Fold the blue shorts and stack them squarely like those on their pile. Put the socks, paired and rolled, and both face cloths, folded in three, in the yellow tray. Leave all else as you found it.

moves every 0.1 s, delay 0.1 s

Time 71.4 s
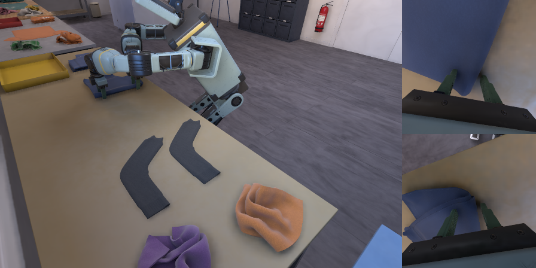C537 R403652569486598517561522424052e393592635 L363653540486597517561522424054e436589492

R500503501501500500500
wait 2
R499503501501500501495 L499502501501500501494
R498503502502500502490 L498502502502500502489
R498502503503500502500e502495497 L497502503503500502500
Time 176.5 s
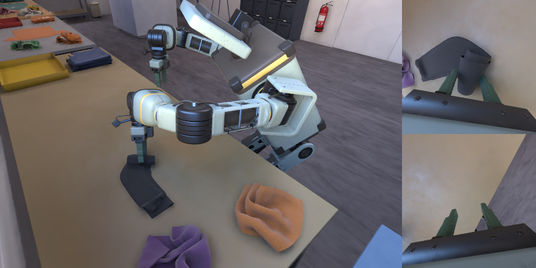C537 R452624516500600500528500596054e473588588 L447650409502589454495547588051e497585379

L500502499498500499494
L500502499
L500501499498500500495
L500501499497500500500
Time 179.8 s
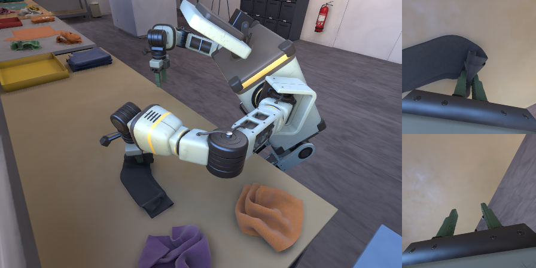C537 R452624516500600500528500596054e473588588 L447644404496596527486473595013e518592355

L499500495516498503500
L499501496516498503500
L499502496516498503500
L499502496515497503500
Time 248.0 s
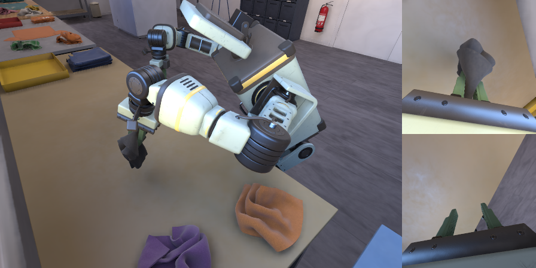C537 R452624516500600500528500596054e473588588 L451610389468594509409467525016e534578349

L493494507501494503500
hold
L500500500500499500500
hold
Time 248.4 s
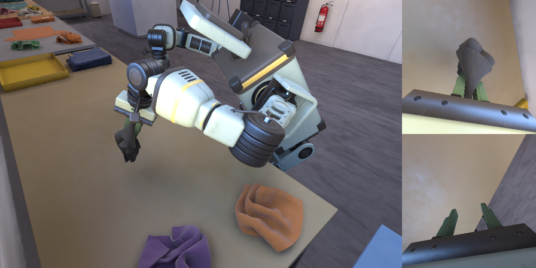C537 R452624516500600500528500596054e473588588 L448607392463593507409463516016e532576351

L500500500
hold
hold
hold
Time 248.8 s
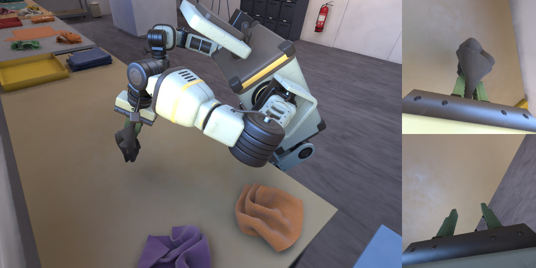C537 R452624516500600500528500596054e473588588 L448607392463593506409463516016e532576351

hold
L500500499
hold
hold
hold
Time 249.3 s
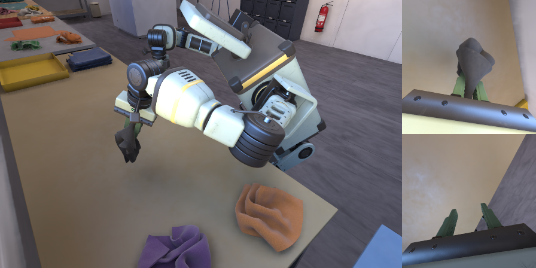C537 R452624516500600500528500596054e473588588 L448607392463593506409463516016e532576351

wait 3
B501499500
B501497500
B501496501
L500500501 B502495501
B502494501
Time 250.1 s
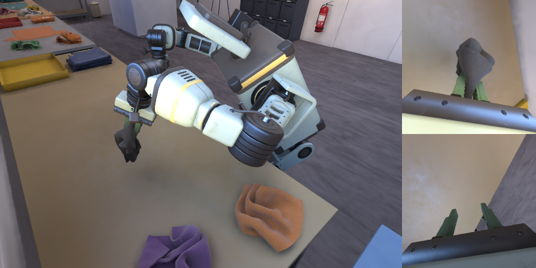C537 R452624516500600500528500596054e472588589 L447608392463593506409463516016e531576352

B503493501
B503492501
B504490501
B504489502
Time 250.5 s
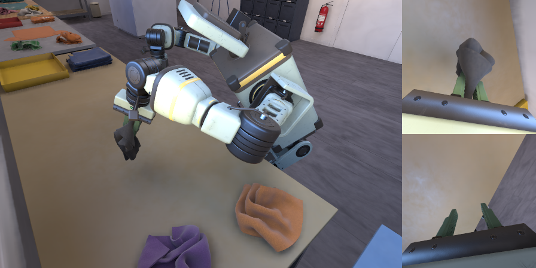C537 R450624519500600500528500596054e470588592 L446608395463593506408463516016e530576354

B504488502
B505487502
B505486502
B506485502
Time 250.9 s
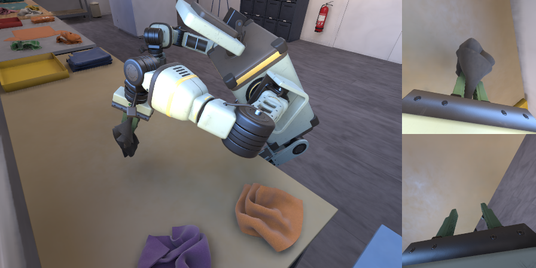C537 R447624523500600500527500596054e467588596 L444607399463593506408463515016e528576359

B506484503
B507483503
B507482503
B507481503
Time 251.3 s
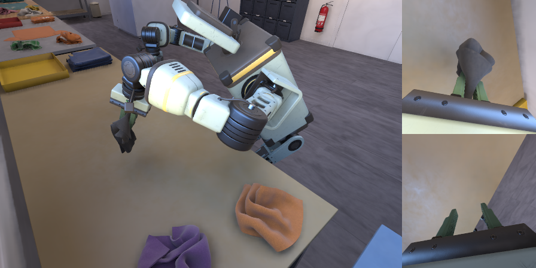C537 R443624528500600500526500596054e462588601 L441608404463593506408463515016e525576365

B508479503
B508478503
B508477503
B509477504
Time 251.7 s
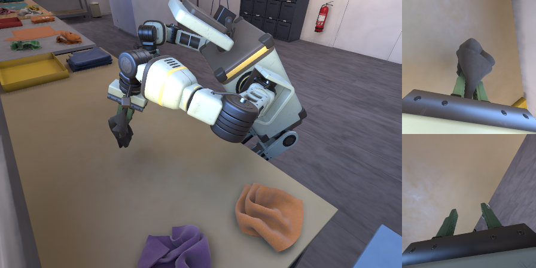C537 R437624535500600500525500597054e456588608 L436608411463593505408463514016e521576372

B510476504
B510475504
B510474504
B510473504
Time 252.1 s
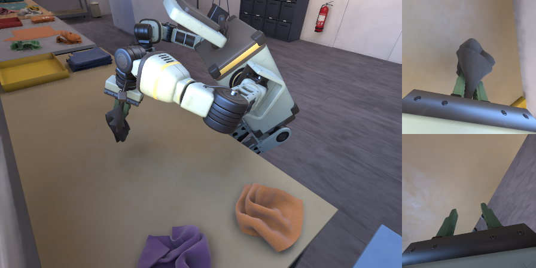C537 R432624542500600500524500597054e449588617 L432608418463593505408463513016e517576381

B510472504
B511471504
B511470505
B512469505
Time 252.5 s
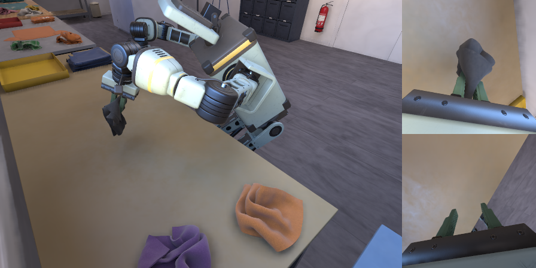C537 R425624552500600500523500597054e440588626 L426608427463593504408463512016e511576392

B512469505
B512468505
B512467505
B513466505
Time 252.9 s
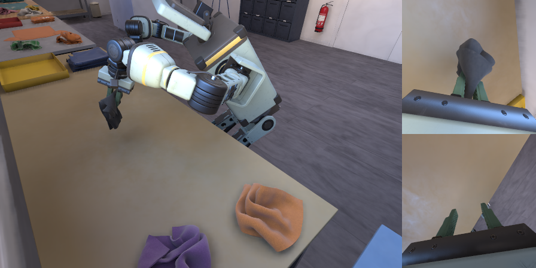C537 R415624563500600500522500598054e431588637 L419608439463593504408463510016e505576403

B513466505
B513466505
B514465506
B514464506
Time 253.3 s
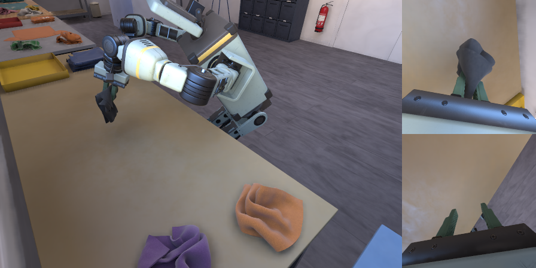C537 R405624574500600500520500598054e420588648 L411608450463593503408463509016e498576416

B514463506
B514463505
B514462506
B514462506
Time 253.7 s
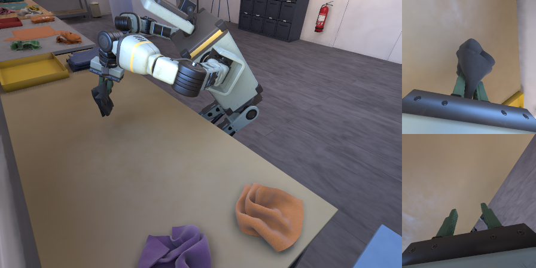C537 R395624586500600500518500598054e408588660 L403607462463593503407463507016e490576429

B515461506
B515461506
B515461506
B515461506
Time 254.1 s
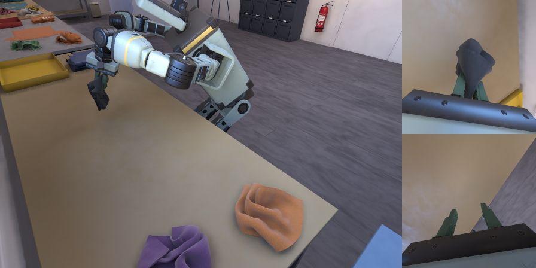C537 R384624598500600500516500599054e395588672 L394608474463593502407463505016e482576443

B515460506
B516459506
B516459506
B516459506
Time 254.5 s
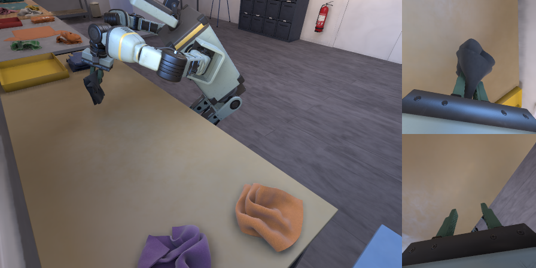C537 R372624610500600500515500599054e382588685 L384607487463593501407463503016e473576457

B515459507
B515459507
B516459506
B516459506
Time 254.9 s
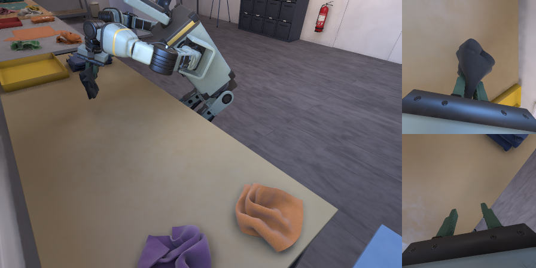C537 R360624623500600500513500599054e368588697 L374607500463593500407463502016e464576472

B516459506
B516459507
B516459507
B515459506
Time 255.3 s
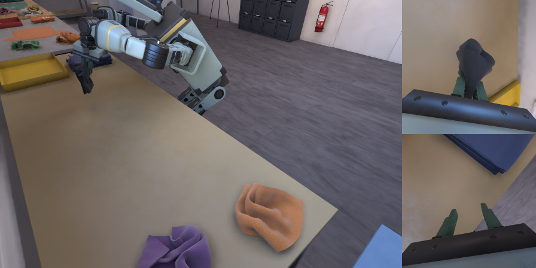C537 R347624635500600500511500599054e354588710 L364607512463593500407463500016e454576486

B515459506
B516459506
B516459506
B516459506
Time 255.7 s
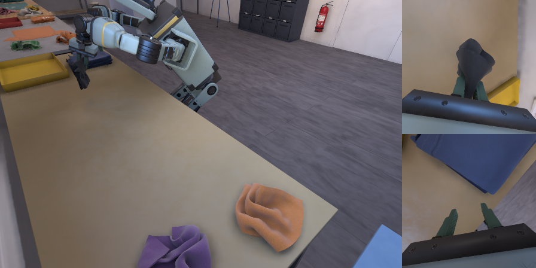C537 R334624647500600500509500600054e340588722 L353607524463593499407463498016e444576500

B515460507
B515460507
B515460506
B515460506
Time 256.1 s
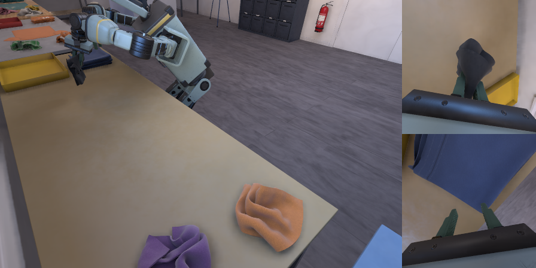C537 R321624658500600500507500600054e325588733 L343607536463593498407463496016e434576514

B515461506
B515462506
B515462506
B514462506
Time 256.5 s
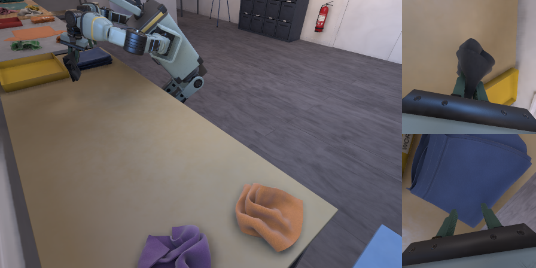C537 R308624669500600500505500600054e311588745 L332607548463593498407463495016e424576527

B514462506
B514463505
B514464505
B514464505
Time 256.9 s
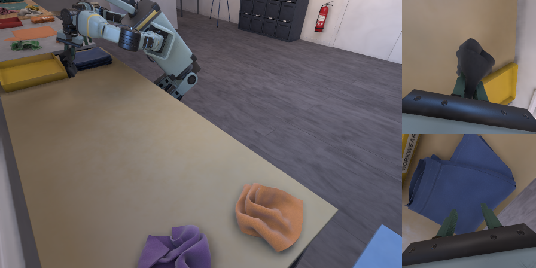C537 R297624679500600500503500600054e297588755 L323607557463593497407463493016e414576539

B514465506
B513466506
B513466505
B512466505
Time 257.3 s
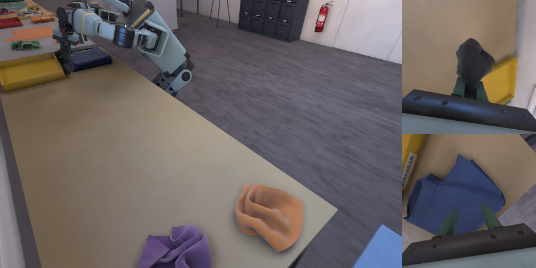C537 R285624688500600500502500600054e284588764 L313607567463593496408463492016e404576551

B512467505
B512468505
B512470505
B512470505
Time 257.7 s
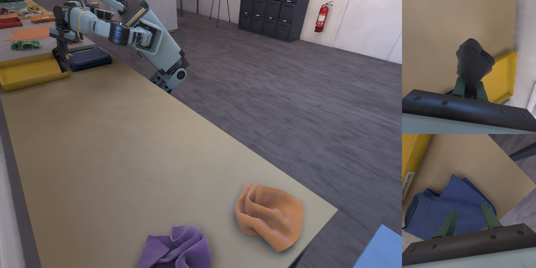C537 R273624698500600500500500600054e272588773 L303607578463593496408463490016e395576561

B511471504
B511471504
B510472504
B510473504
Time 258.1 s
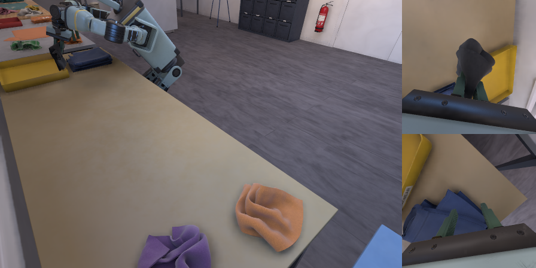C537 R264624704500600500499500600054e261588781 L295608584463593495408463489016e387576571

B510475504
B510476504
B509476504
B509476504
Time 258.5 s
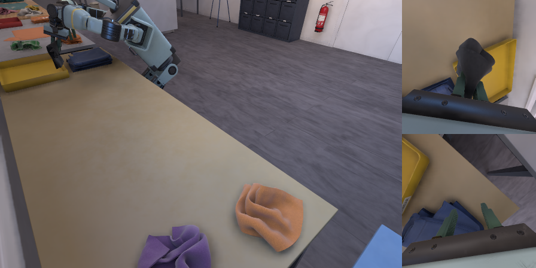C537 R254624712500600500497500600054e251588787 L287608592463593495408463488016e380576579

B508478503
B508479503
B507480503
B507481503
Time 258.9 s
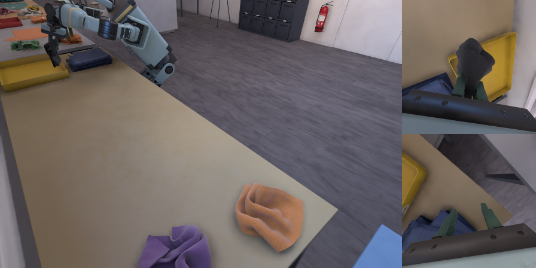C537 R246624717500600500496500600054e242588793 L280608598463593494408463487016e373576586

B507482503
B507483503
B506485502
B505486502
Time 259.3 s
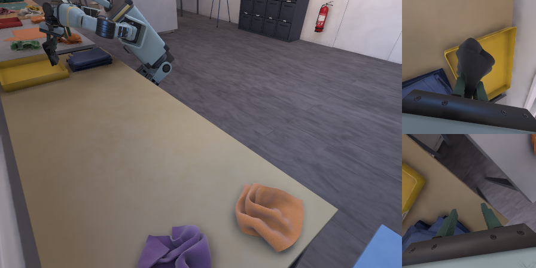C537 R240624721500600500496500600054e235588797 L276607602463593494408463486016e368576591

B505487502
B505487502
B504488502
B504490502
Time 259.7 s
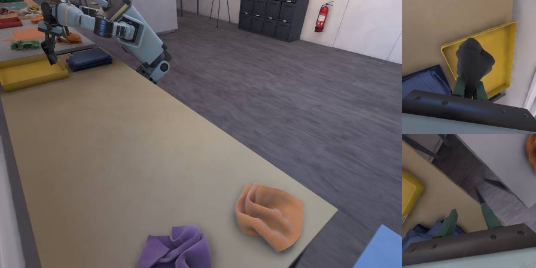C537 R235624725500600500495500600054e230588800 L271607606463593494408463485016e364576595

B503492501
B503493501
B502493501
B502494501
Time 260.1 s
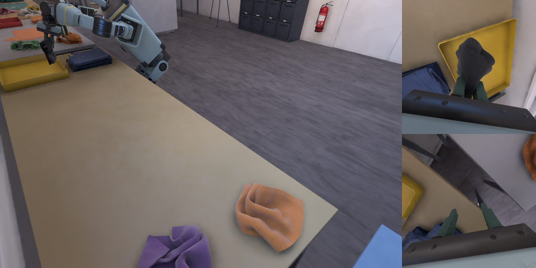C537 R232624727500600500495500600054e227588802 L269608609463593494408463485016e361576598

B502496501
B501497500
hold
hold
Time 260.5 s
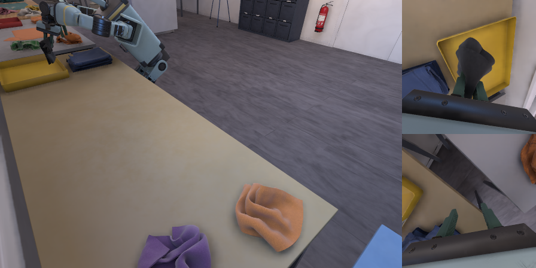C537 R230624728500600500494500600054e225588803 L267608610463593494408463485016e360576599

hold
hold
hold
hold
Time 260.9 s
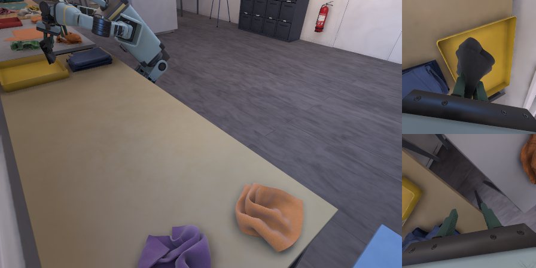C537 R230624728500600500494500600054e225588804 L267608610463593494408463485016e360576599

L492502497500497502500
L483505494500494503500
L478507492499491504500
L475507492499490504500
